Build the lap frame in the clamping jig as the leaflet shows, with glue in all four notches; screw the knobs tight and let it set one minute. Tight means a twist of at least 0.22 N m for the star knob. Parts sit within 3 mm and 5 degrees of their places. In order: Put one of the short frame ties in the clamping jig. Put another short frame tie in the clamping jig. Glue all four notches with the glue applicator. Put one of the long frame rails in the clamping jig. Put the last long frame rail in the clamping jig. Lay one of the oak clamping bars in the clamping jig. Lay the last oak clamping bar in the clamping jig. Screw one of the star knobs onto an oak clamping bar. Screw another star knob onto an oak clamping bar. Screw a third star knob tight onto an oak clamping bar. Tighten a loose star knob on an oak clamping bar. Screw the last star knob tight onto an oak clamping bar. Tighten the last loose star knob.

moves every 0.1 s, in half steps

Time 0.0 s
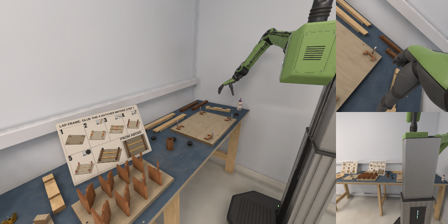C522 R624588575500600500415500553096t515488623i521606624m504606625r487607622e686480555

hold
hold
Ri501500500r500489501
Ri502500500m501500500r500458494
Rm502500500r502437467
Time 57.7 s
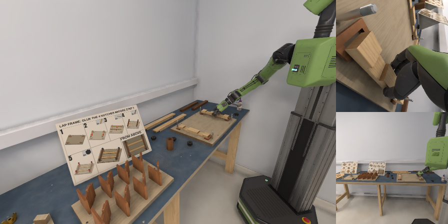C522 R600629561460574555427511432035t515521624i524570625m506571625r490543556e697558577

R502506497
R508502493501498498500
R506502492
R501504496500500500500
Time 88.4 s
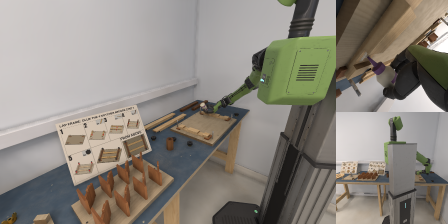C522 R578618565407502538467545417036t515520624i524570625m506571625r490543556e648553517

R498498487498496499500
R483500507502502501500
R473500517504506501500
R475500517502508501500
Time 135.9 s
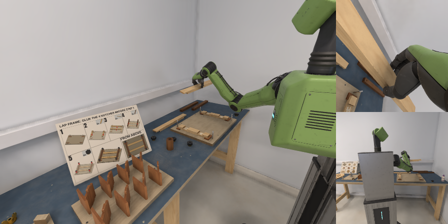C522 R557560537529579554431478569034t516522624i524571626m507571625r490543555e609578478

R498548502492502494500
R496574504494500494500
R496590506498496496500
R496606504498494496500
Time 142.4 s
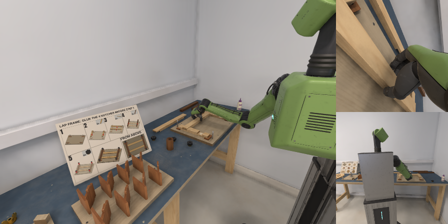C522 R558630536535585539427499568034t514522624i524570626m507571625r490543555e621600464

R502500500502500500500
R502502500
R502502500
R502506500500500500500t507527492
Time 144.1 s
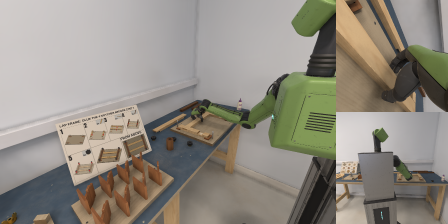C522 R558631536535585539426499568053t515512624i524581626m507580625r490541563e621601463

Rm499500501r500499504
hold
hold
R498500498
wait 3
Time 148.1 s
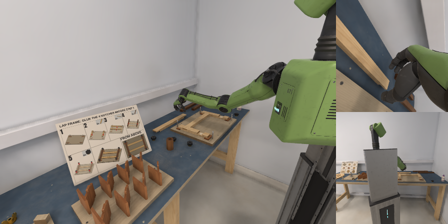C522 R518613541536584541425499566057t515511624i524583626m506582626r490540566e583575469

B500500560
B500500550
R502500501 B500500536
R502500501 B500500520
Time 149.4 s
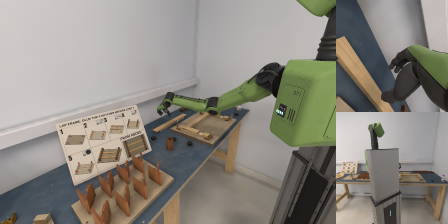C522 R491613523529584546416499554057t515511624i524583626m506582626r490540566e566575461

R512512520500504500500
R525526542498510499500
R536536557498514499500
R539538559497514501500
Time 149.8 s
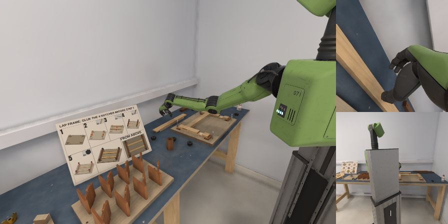C522 R496617530532584544419500559057t515511624i524583626m506582626r490540566e566574462

R535532550499512502500
R526522536499508502500
R516512517
R506504505500502500500
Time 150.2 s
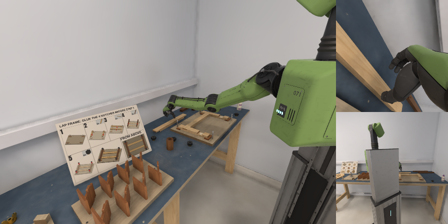C522 R501623538534585541423500564057t515511624i524583626m506582626r490540566e565572464

hold
hold
hold
R500510500e502512501
R500526500e502528501
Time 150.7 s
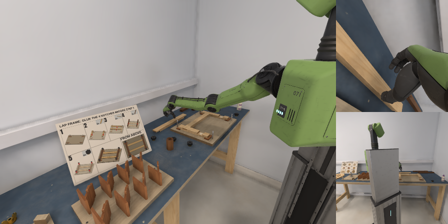C522 R502624538534585541423500564057t515511624i524583626m506582626r490540566e565572464

R500542500e500542500
R498550499e500546500
R498548499e500548500
R498538499e502542501
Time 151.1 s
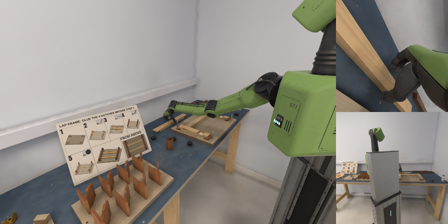C522 R502632538534585540423500564057t515511624i524583626m506582626r490540566e565582464

R500520500
hold
hold
hold
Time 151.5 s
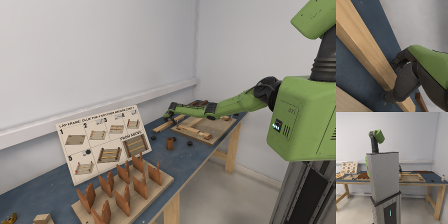C522 R502636538534585541423500564057t515511624i524583626m506582626r490540566e565585464

hold
Rt500506500i500495500m500495500
hold
Ri500495500m500495500
Rt500504500i500495500m500494500
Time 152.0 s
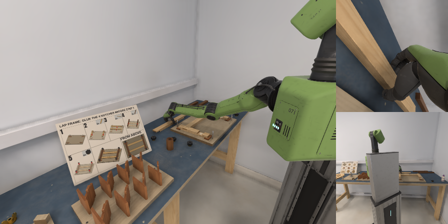C522 R502636538534585541423500564047t515516624i524579626m506577626r490540566e565585464

Rt500504500i500495500m500494500
Ri500495500m500494500
Rt500504500i500494500m500500499
Rt500504500i500494500
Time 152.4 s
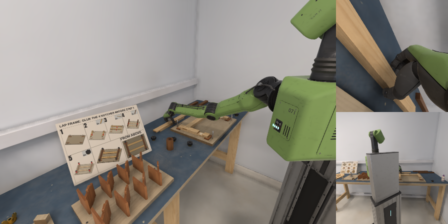C522 R501636538534585541423500564039t515519624i523573626m506573626r490540566e565585464

Rt500499500i500494500
Rt500505499i500496499m500496499
Rt501516497i499492498m500491498r500500498
Rt502526494i499489497m500488497r500500497
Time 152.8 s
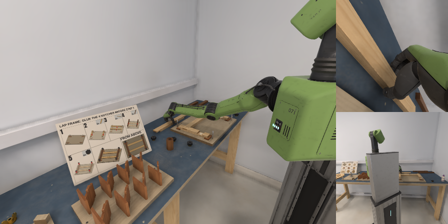C522 R502636538534585541423500564035t515520624i523571625m506571624r490540564e565585464

Rt502526493i499488497m500489497r500500497
Rt501518496i499492498m500493498r500500497
Rt501517496r500500497
Rr500500497
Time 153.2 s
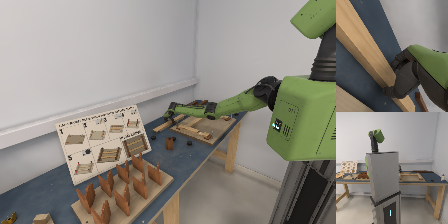C522 R502636538534585541423500564035t515521624i523571625m506571625r490540560e565585464

Rr500501497
R500498500
R500490500e502492501
R500478500r500501498e502478501
R500468500e500470500
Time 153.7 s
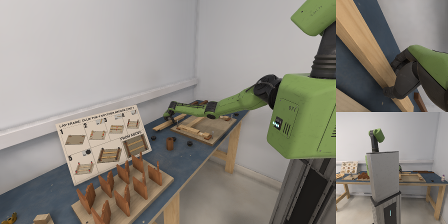C522 R502633538534585541423500564035t515521624i523571625m506571625r490542557e566583464

R501476498e500476500
R501488498t501520495i499490497m500491497r500501499
Rt502522494i499489497m499490497
Rt502525493i499488497m499489496
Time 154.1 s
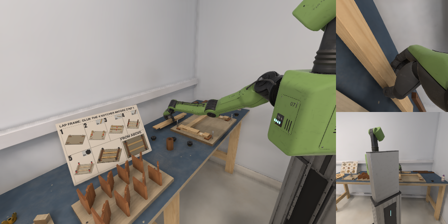C522 R502631538534585541423500564035t516521624i523571625m506571625r490543556e566580464

hold
hold
R495472493503498499500
R487446482505496498500
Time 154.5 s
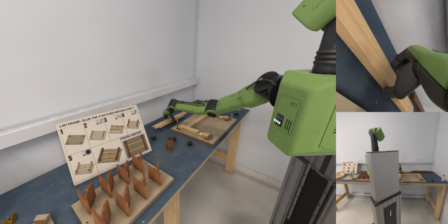C522 R501628537534584542423500564034t516522624i523571625m506571625r490543556e566580464

R473434452508490497500
R464436422508482497500
R460444396509476500500
R464452382508472502500
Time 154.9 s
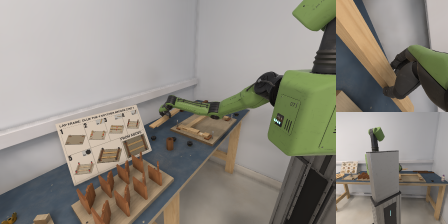C522 R493615520528581552415496552034t516522624i523571625m506571624r490543556e570584464

R478458373508468502500
R490458373508468502500
R491462383503474506500
R490468402497484510500
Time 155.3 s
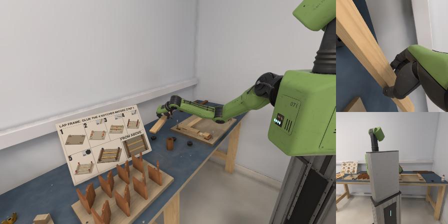C522 R490607498515579560406492534034t516522624i523571625m506571624r490543556e577590462

R492484442
R496496478496498503500
R497500496
hold
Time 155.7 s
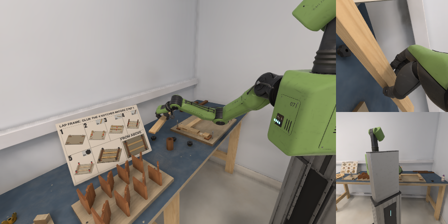C522 R489605491510581558406489531034t516522624i523571625m506571624r490543556e576592460

B500500499
B500500493
Rt500524493 B500500482
R502500501 B500500467
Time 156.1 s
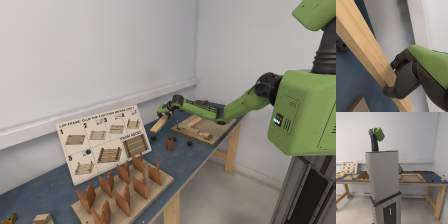C522 R492605493512581558406489534034t516522624i523571625m506571624r490543556e578592461

R504500502500500500500 B500500454
B500500444
R502498501 B500500435
B500500429
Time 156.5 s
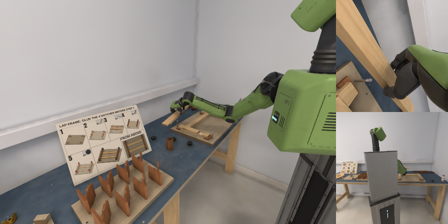C522 R515605513521581555413490548034t515522624i523571625m506571624r490543556e595591467

R502498501 B500500424
B500500423
R502498498500500500500 B500500423
R500498498 B500500427
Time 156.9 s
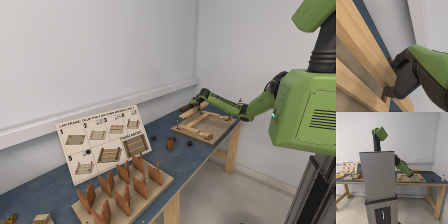C522 R557605535534581548428489568034t515522624i523571625m506571624r490543556e620591470

B500500433
B500500441
B500500450
R498498498 B500500463
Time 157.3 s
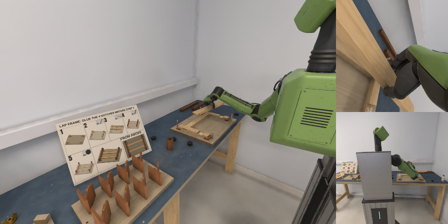C522 R584605543541581543439489579034t515522624i523571625m506571624r490543556e639591469

B500500476
B500500490
R496498499
hold
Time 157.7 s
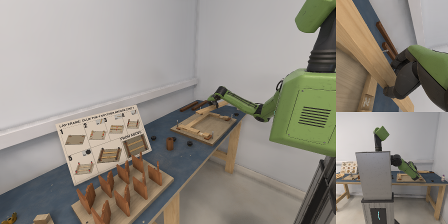C522 R591605544543581541442490581034t515522624i523571625m506571624r490543556e644592468

hold
hold
R491508481500496500500
R482518462500490502500
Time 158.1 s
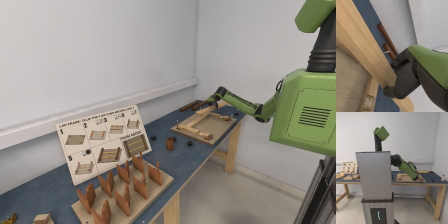C522 R591606543542581541441490580034t515522624i523571625m506571624r490543556e644592467

R475528441498486502500
R473534429497482505500
R469542416497480505500
R471544411495478507500
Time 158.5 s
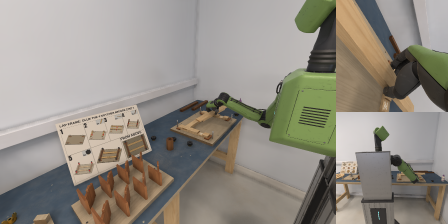C522 R585613529534583545432489572034t515522624i523571625m506571624r490543556e648598460

R476546419495480505500
R484544436494482503500
R490530463496490501500
R496512486
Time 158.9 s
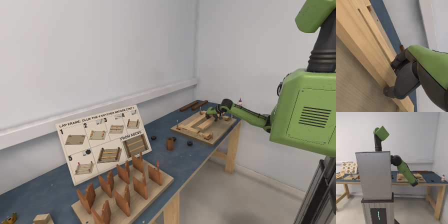C522 R581622516527585546424489564034t515522624i523571625m506571624r490543556e652603452

hold
hold
R498500498500500500500t502524493m500488496
R498508500e498510500
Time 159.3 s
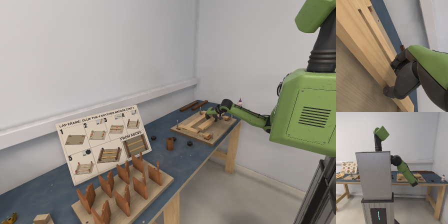C522 R581622516527585545424490564034t515522624i523571625m506571624r490543556e652604452

R500518500e500520500
R500522500e500524500
R500514498e500516500
hold
